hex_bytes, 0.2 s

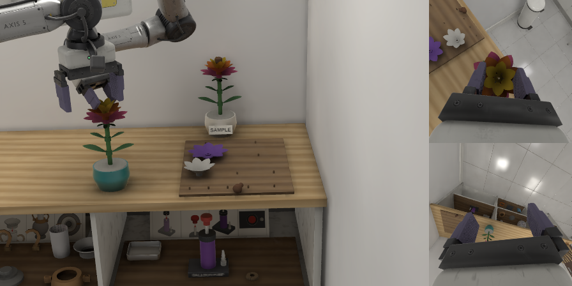R -248 434 1264, 0 100 0, -86 0 -52, 94. L -334 656 1888, 50 71 -50, -71 0 -71, 53. Base. Camera 927, -1 39 92, 100 3 0

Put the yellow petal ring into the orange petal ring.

8008008008008008000007FB7FF804800800800478800800800
